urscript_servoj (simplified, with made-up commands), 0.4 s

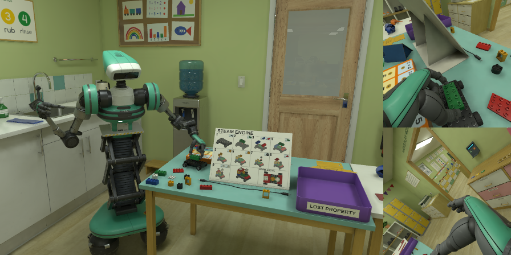R joints -3 19 75 135 99 -81 55, 326 -402 388, 56 82 -9, 82 -57 1, 96, tips 15 -12 123, 21 106 124, 4 106 125, -13 107 122, -28 104 102. L joints -9 42 13 121 32 -63 57, 478 358 69, 24 -35 -91, -82 -58 1, 37, tips 20 -11 125, 20 -83 126, 6 -45 63, -10 -43 56, -22 -42 51. Torso joints 217. Base. Camera 2024 -366 655, -89 40 -23, 41 91 1
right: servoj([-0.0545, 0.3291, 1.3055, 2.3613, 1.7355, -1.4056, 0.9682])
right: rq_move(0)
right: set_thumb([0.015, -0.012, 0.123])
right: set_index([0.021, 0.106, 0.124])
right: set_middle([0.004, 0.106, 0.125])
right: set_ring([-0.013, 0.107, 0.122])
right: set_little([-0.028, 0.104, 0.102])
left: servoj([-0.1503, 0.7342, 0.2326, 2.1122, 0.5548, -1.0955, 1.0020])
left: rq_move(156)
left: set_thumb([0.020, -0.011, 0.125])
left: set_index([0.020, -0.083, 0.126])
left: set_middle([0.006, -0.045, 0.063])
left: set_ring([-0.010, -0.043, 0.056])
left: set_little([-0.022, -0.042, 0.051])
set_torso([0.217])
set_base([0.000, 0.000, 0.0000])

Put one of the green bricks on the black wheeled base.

left: servoj([-0.1647, 0.7365, 0.2276, 2.1153, 0.5455, -1.0819, 0.9882])
left: rq_move(195)
left: set_thumb([0.023, -0.054, 0.113])
left: set_index([0.020, -0.039, 0.112])
left: set_ring([-0.011, -0.043, 0.056])
left: set_little([-0.021, -0.041, 0.051])
